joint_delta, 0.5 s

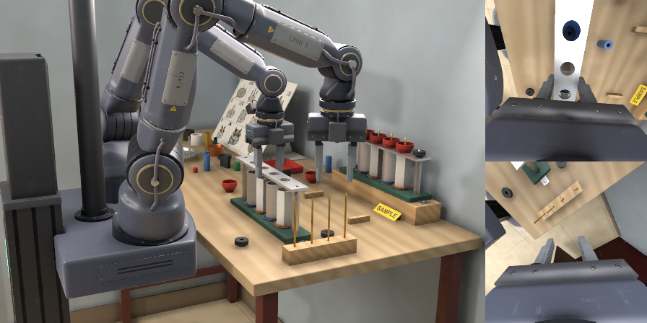R joints 16 7 7 103 -22 68 -62, 391 -332 206, 0 0 -100, 88 -48 0, 49. L joints -68 48 -47 100 19 56 108, 401 -15 130, -1 0 -100, 100 2 -1, 45. Torso joints 505. Base. Camera -245 -1334 549, 39 89 -26, 92 -40 0

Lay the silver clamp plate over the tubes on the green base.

L510513510510508476494490
